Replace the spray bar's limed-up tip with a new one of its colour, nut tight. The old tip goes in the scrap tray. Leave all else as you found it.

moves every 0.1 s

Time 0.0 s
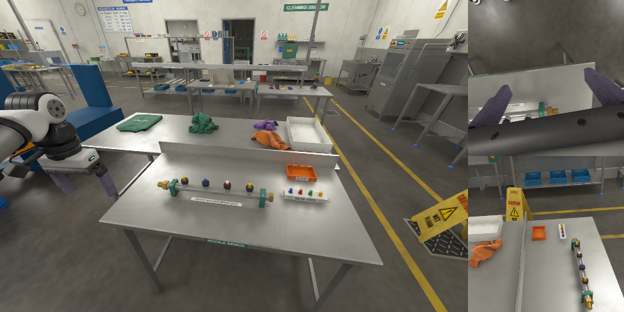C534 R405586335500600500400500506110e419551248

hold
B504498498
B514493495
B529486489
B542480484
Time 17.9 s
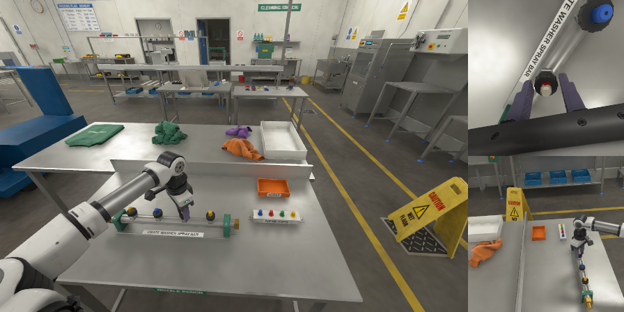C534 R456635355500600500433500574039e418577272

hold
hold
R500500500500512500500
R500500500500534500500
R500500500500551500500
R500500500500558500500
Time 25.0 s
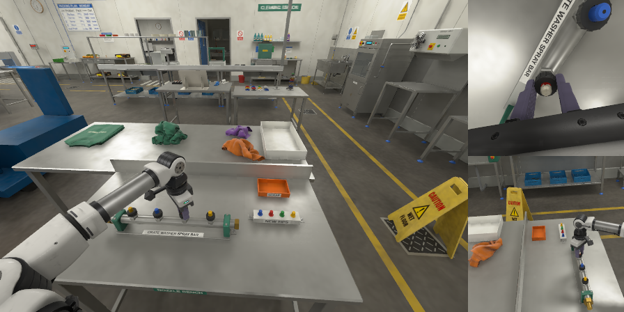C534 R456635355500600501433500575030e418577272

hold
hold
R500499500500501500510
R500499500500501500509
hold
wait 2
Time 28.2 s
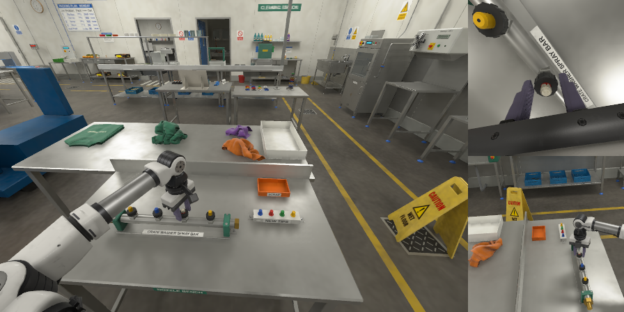C534 R456634355500600500445500416039e418580273

R500500500500557500500
R500500500499556500500
R500500500500556500500
R500500500500557500500
R500500500500545500500
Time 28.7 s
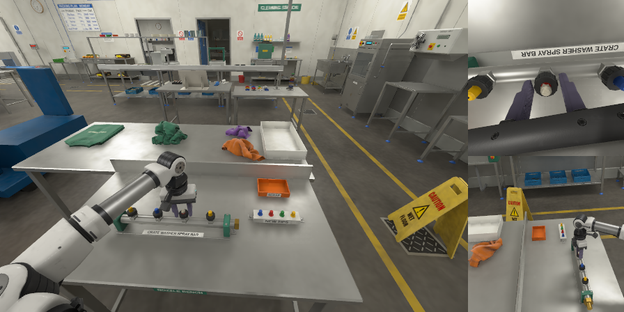C534 R456635355500600500400500499039e418581273

R500500500500524500500
hold
hold
R500500500500500500461
hold
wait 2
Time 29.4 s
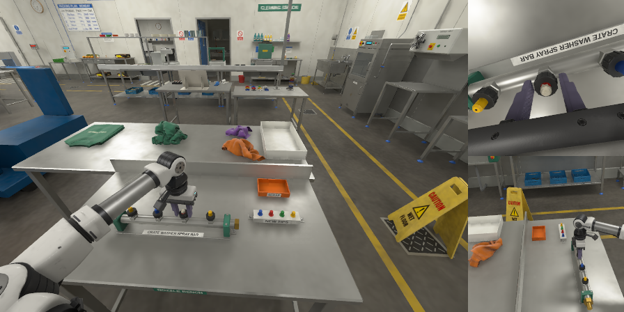C534 R456635355500600500401500511035e418581273

hold
hold
R500500500500488500500
R500500500500467500500
R500500500500450500500e500502501
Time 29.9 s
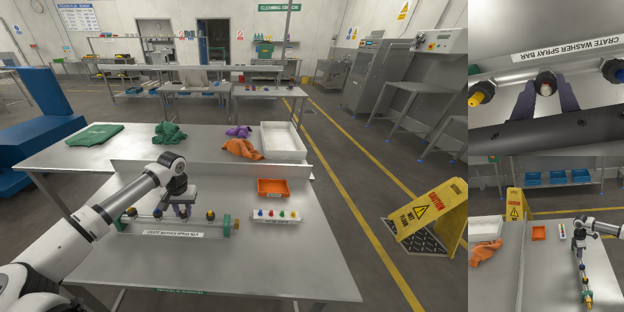C534 R456635355500600500400500492031e418581273

R500499500500444500500
R500499500500443500500
R500499500500443500500
R500499499500443500500
R500499499500444500500
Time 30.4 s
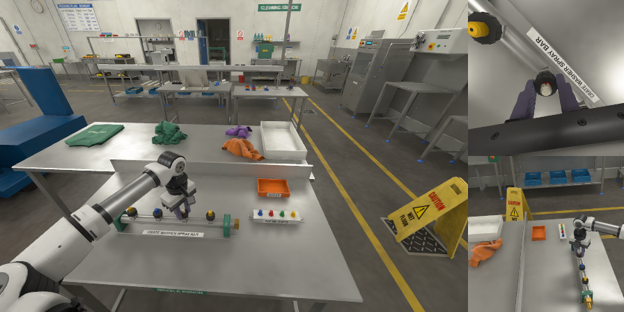C534 R456634355500600500452500412031e418581273

R500499499500444500500
R500499499500443500500e500501500
R500498500500443500500
R500498499500443500500
R500498499500443500500
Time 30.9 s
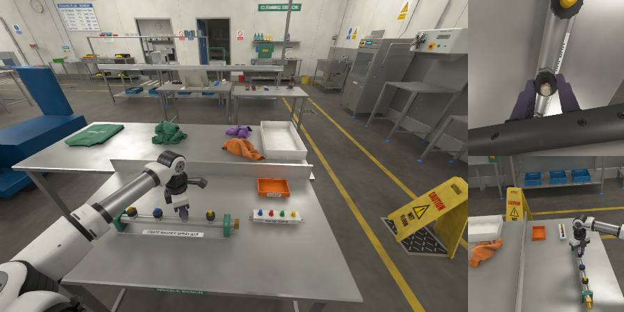C534 R456634355500600500547500412031e418580273

R500498499500443500500
R500498499500443500500e500500500
R500498499500443500500
R500498499500443500500
R500498499500444500500
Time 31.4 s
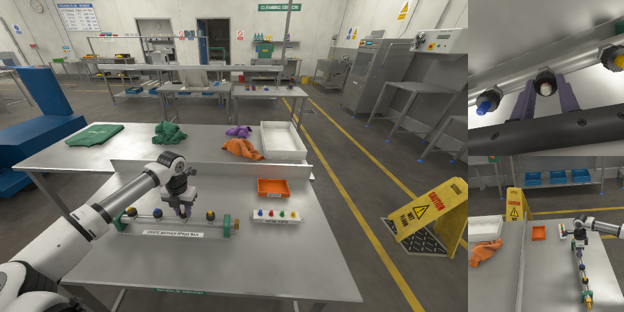C534 R456634355500600500600500491031e418580272

R500497499500444501500
R500497499500443501500
R500497499500443500500
R500497499500443500500e500500500
R500497499500443500500
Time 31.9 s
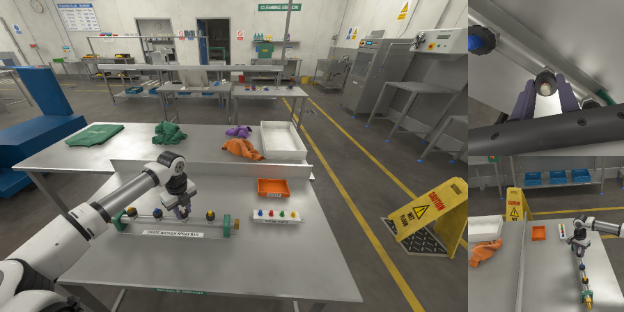C534 R456634355500600500562500578031e418578272

R500497499500443500500
R500497499500443500500
R500496499500443500500
R500496499500443500500
R500496499500444500500
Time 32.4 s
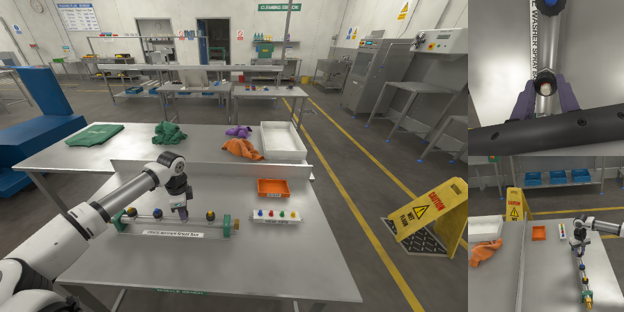C534 R456634355500600500468500595031e418577272

R500496499500455500500
R500499500500476500500
hold
hold
hold
hold
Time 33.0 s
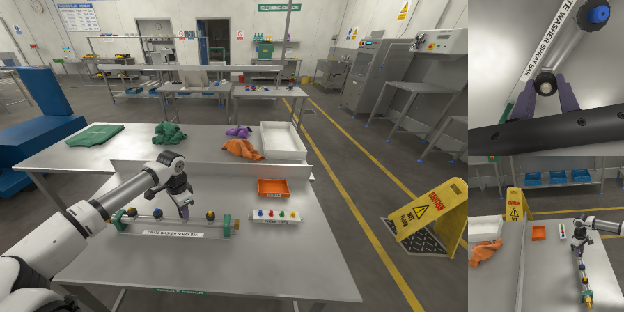C534 R456634355500600500433500575031e418575272

hold
hold
R500501500
hold
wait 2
R500485500500501500500
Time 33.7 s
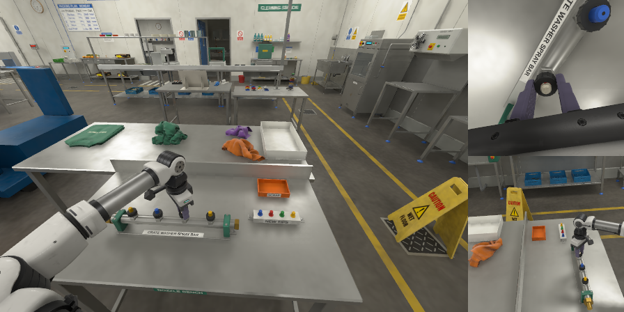C534 R456634355500600500434500575031e418576272

R500472497500502500500e501489499
R499472489500504500500e499489492
R499484479499505500500e496495484
R498499470499505500500
R498514465500505500500
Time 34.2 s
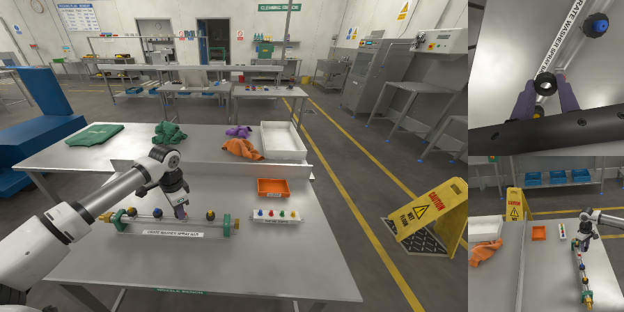C534 R455625346500600500439500579031e416572266

R498528466500505500500
R499538469500505500500
R498542472499505500500
R499543473500506500500
R499542477500506500500
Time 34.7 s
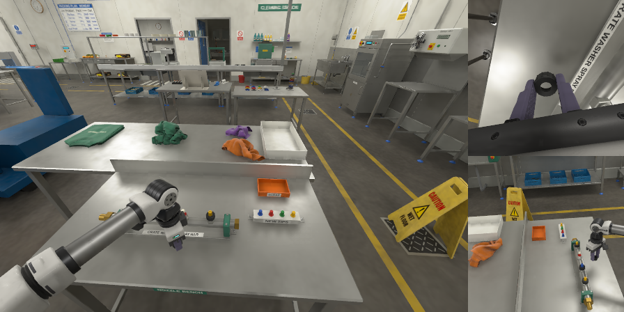C534 R455645331500600500447500585031e414580251

R499540482500505500500
R499530491500505500500
R499518496500505500500
R500509499500504500500
R500507500500503500500e500506499
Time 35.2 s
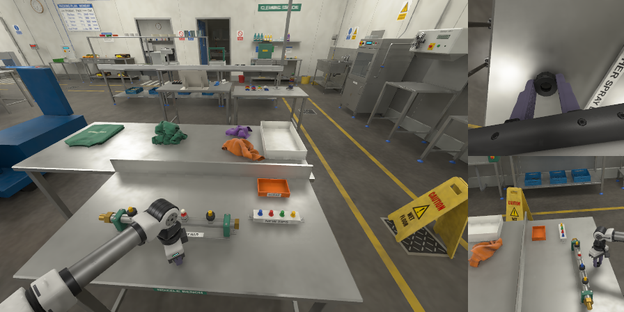C534 R454656327500600500454500589031e413586246

Re500507499
hold
hold
hold
R500503500500500500512
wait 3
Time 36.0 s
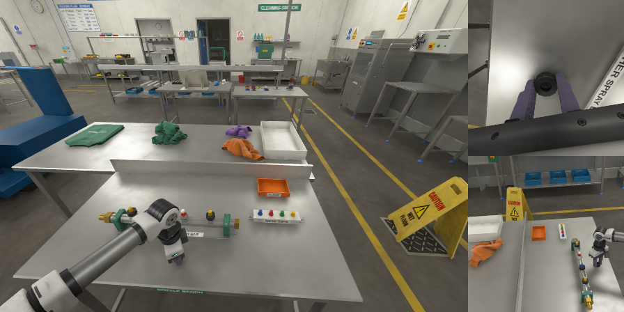C533 R454656327500600500455500589031e413588246

hold
hold
R500499500
R500494500
R500485501
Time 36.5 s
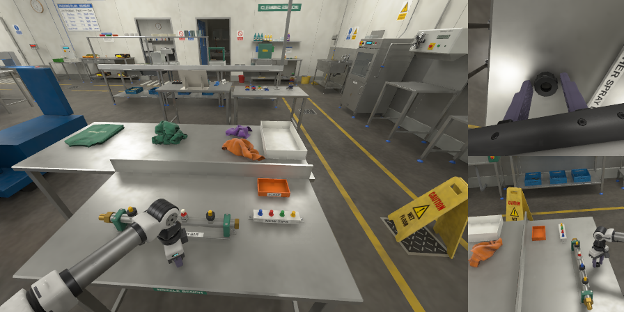C534 R454655327500600500455500589043e414587246

R501471506
R501461512500500500490
R501456519
R501457524
R502458526
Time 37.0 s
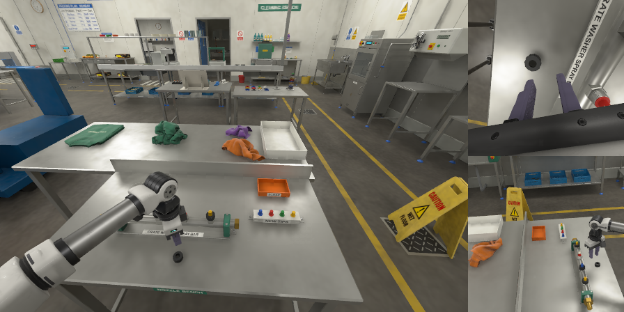C534 R455635335500600500455500589033e414578253

R502460528
R502469533
R502480537
R502491536
R501496531
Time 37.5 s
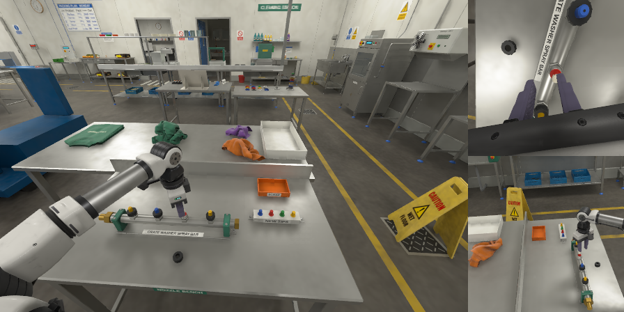C534 R456624352500600500455500589033e417570268

R500499518
R500500507
hold
hold
R500508499
R500515499
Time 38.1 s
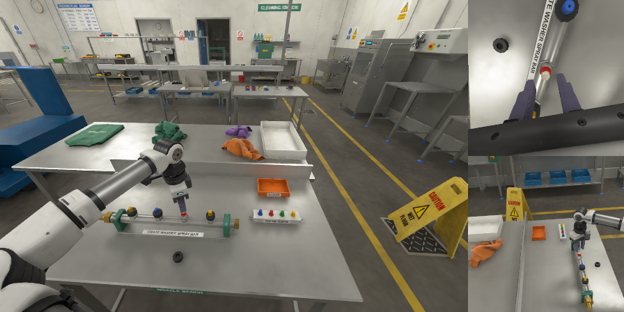C534 R456624355500600500455500589033e418571272

R500519499
R500518500
R500514500e499510500
R500509500e499507499
Re500505501
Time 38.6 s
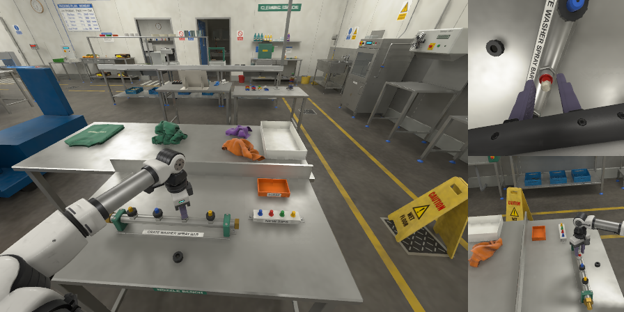C534 R456632355500600500455500589033e418575272

R500501500
hold
R500500500500500500468
R500500500
hold
hold
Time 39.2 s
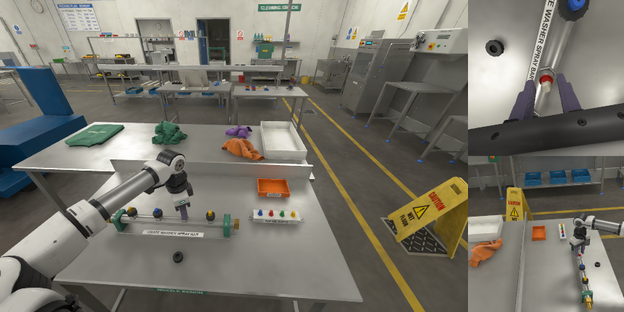C534 R456633355500600500455500589026e418576272

hold
hold
hold
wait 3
R500495500500501500500
R501489501500502500500
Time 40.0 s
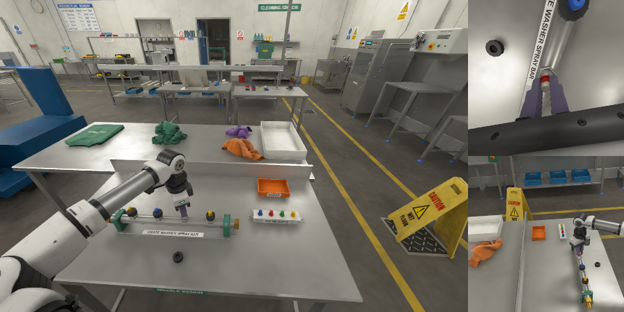C534 R456632355500600500455500590013e418576272

R504478503500503500500
R510472506500504500500
R523477513500504500500
R537489520500505500500
R545501525500505500500
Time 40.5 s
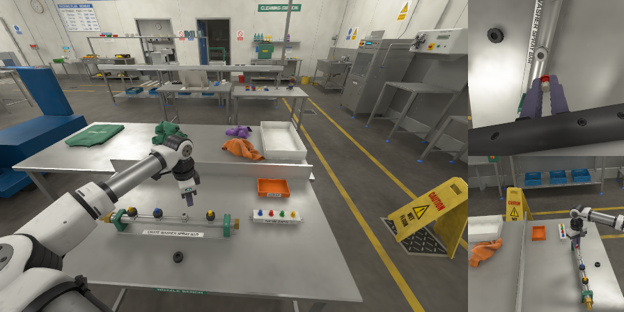C533 R465622360500600500461500592013e421570280

R547507526500505500500
R548510526500504500500
R548511527500504500500
R548511528500504500500
R548511527501505500500
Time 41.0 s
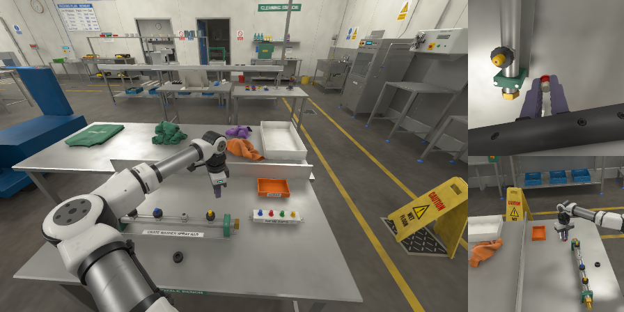C534 R489627373500600499469501595013e434571301

R548510527501505500500
R548510526501504500500
R548511527500504499500e538510533
R548511527500504499500e540512531
R548511527501505500500
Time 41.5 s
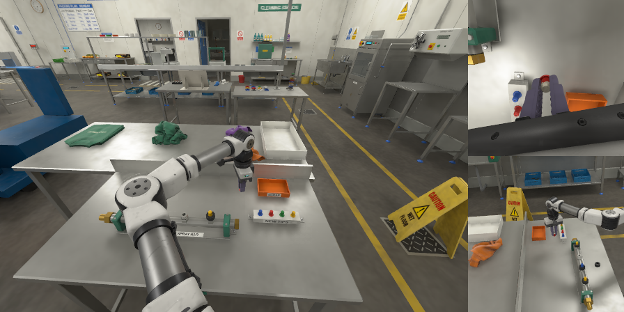C534 R513633387500600499476501597013e453575319

R548510526501505500500
R548511526501505500500
R547510527501504500500
R548510527501504500500
R547510526501504500500
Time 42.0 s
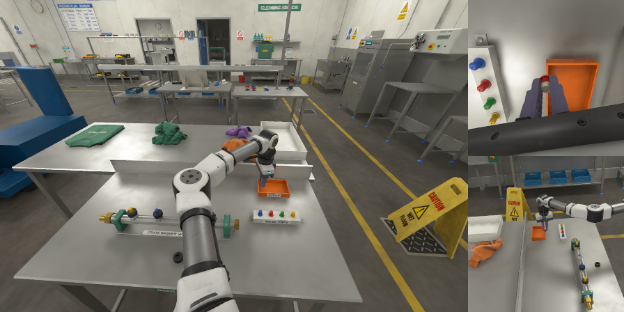C534 R537638401500600500484500599013e478579332

R541509523500504500500
R531507518500503500500
R517503511
R506501504
hold
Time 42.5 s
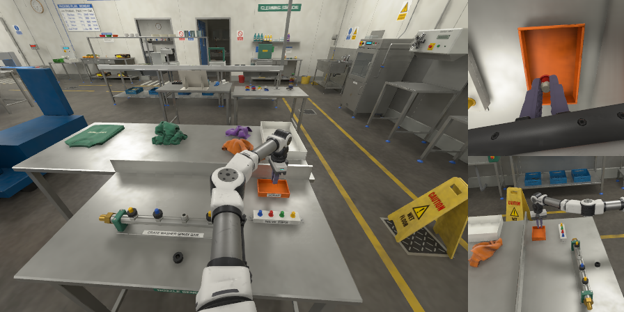C534 R551641408500600499488501599013e497581335

hold
hold
R500514501
R500527501
R500532500
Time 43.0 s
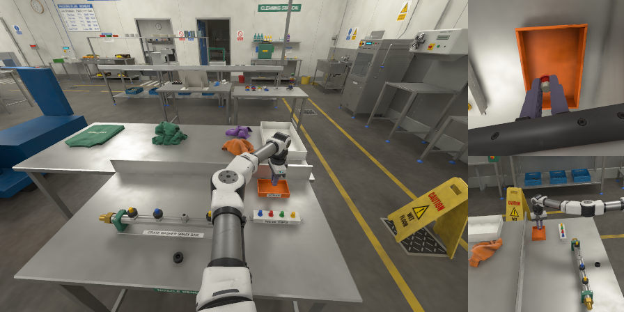C534 R551646408500600500488500599013e498583335

R500524500
R500515500
R500509500
hold
hold
R500501500500500500513
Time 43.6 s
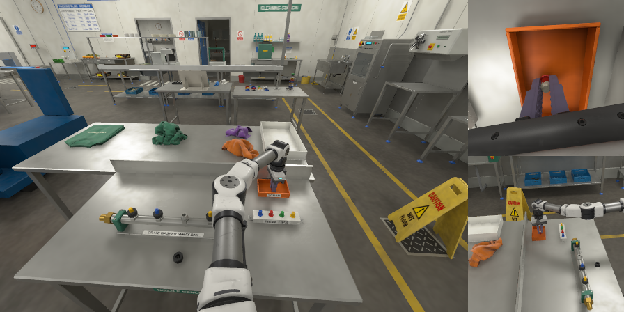C534 R551654408500600500488500599013e498587335

hold
hold
hold
hold
hold
R499498500
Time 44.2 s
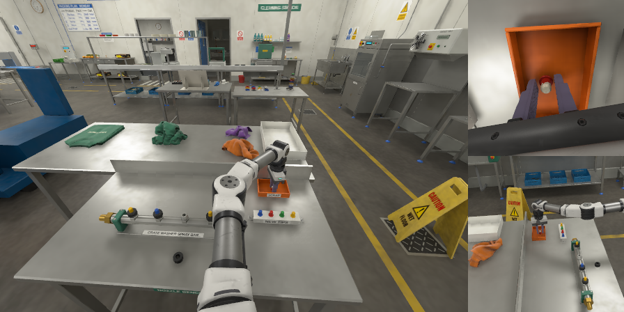C534 R551654408500600500488500599026e498587335

R499490499
R499481497500500500506
R498476489
R495478478
R491483466
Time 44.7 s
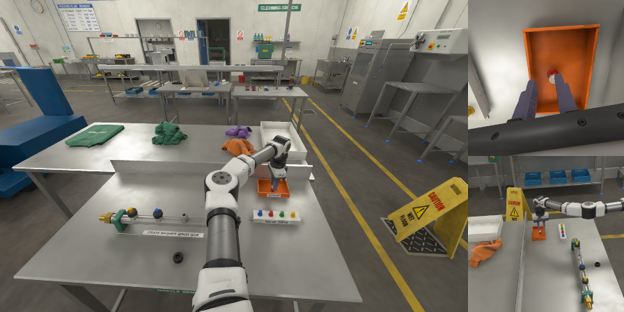C534 R550646404500600500488500599032e491583335

R489489458
R489493453
R489494452
R488494452
R488494454
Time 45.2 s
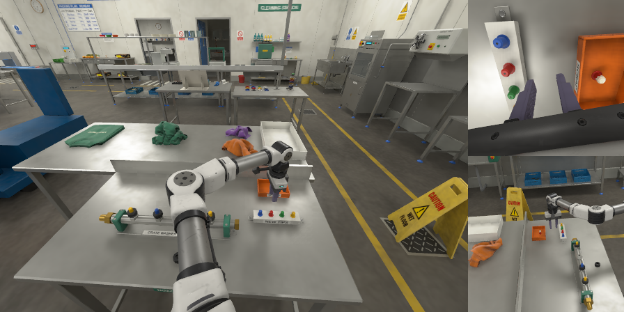C534 R544641381500600500488499599032e470579329

R490495460e473500488
R493496469
R496498482
hold
hold
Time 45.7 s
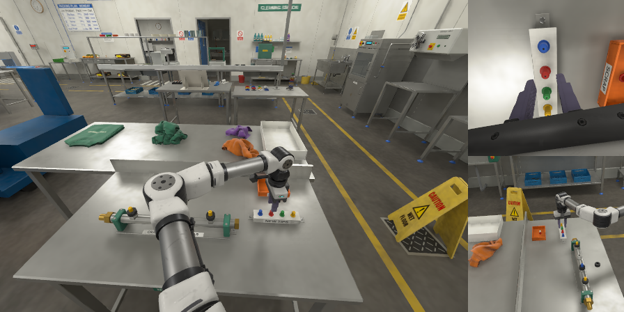C534 R541639368500600500488500599032e461577325

hold
R501510500
R501518499
R500523499
R500521500
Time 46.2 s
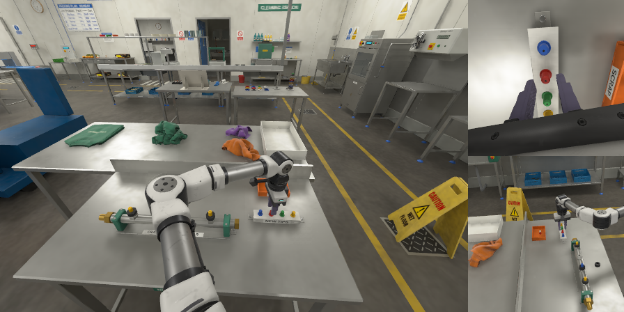C534 R541644368500600500488500599032e461580325

R500515500
R500509500
R500504500
hold
hold
R500500500500500500468
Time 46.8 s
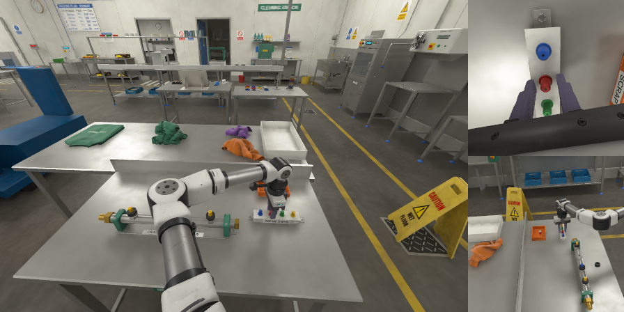C534 R541649368500600500488500599032e461582325

hold
hold
hold
hold
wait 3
R500495500500499500500
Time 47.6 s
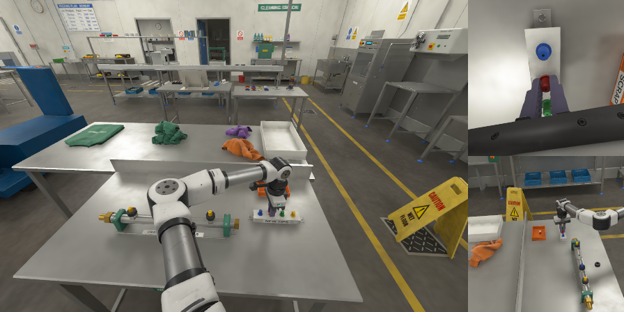C534 R541649368500600500488500599013e461582325

R499489500500498500500
R495476499500496500500
R488466498500495500500
R473465496500495500500
R459472494500495500500
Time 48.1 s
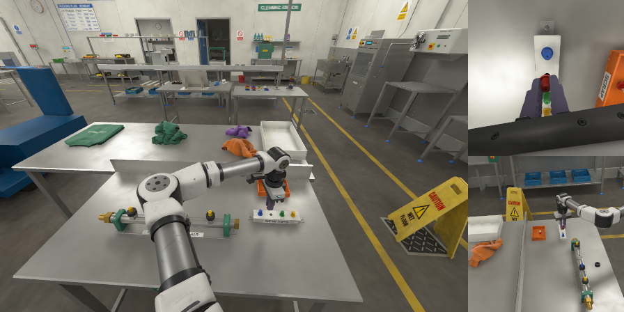C534 R536637367500600500482500598013e457576322

R450478493500494500500
R448481492500494500500
R447482492500495500500e465493469
R447484492499495500500e467496468
R447485492499495500500e470495467
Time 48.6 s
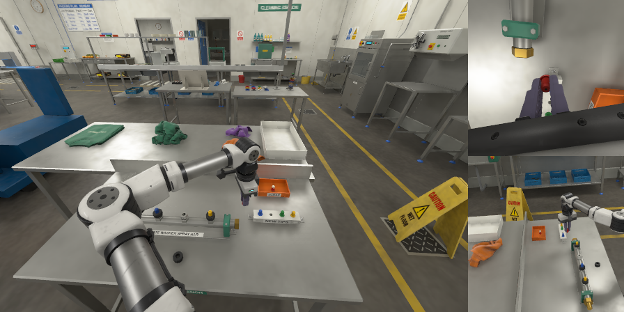C534 R510627363501600500473500596013e438571307

R446486492500494501500e472495466
R446487492500494501500
R446490492500494500500
R445495492499495500500
R444498492500495500500
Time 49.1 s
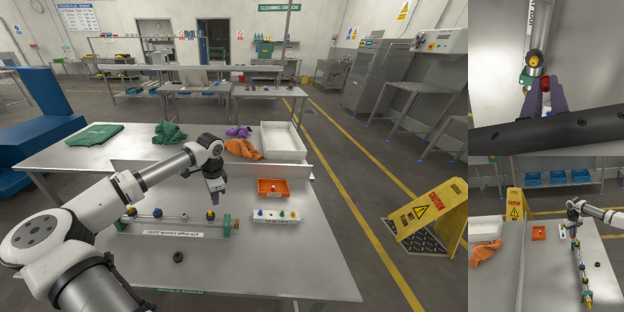C534 R482621359500600500463500593013e425570288

R445502492500495500500
R446505492500494500500
R454508493499495501500
R464509495500497501500e492508481
R480506497
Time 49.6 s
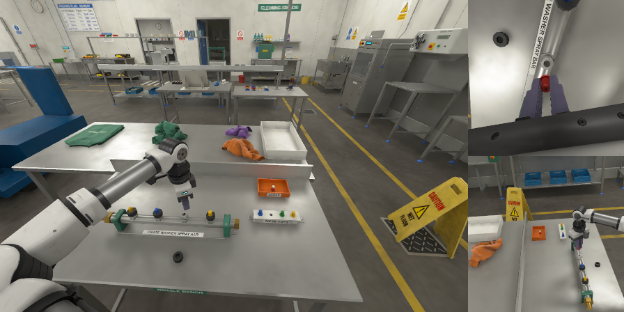C534 R458624355500600500456500590013e419572274

R492502499500499500500
hold
hold
hold
R500509500
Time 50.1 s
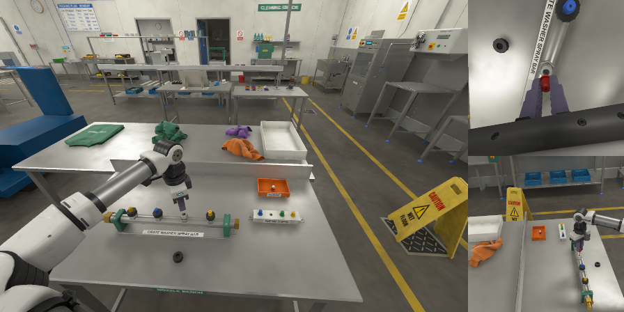C534 R456624355500600500455500589013e418573273

R501516501
R501516500
R500510500
R500510500
R500512500
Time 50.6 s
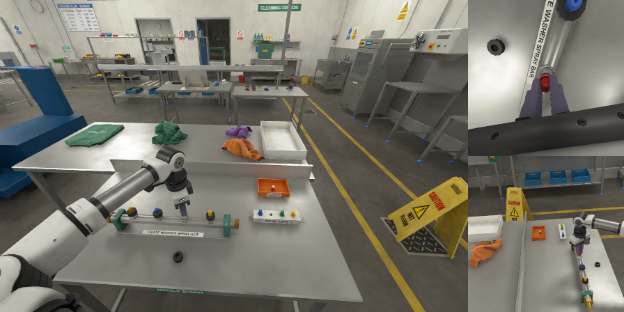C534 R456631355500600500455500589013e418576273

R500510500
hold
hold
R500503500500500500517
hold
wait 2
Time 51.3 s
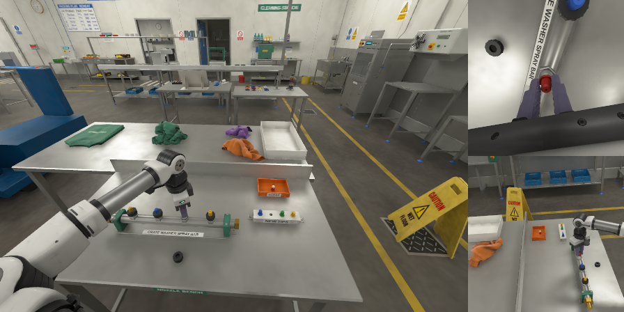C534 R456633355500600500455500589025e418577273

hold
hold
R500495500
R500488500
R499481496500500500518
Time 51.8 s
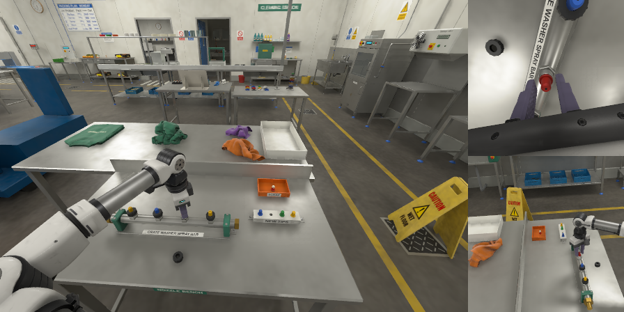C534 R456631355500600500455500589030e418576273

R499479489
R499484478
R498493465
R497507460
R497522463e492516465
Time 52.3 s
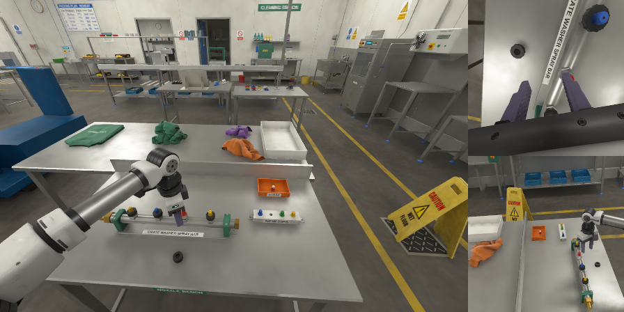C534 R455626343500600500455500589048e415573261

R498535469
R498542472
R498540475
R499534479
R499523486
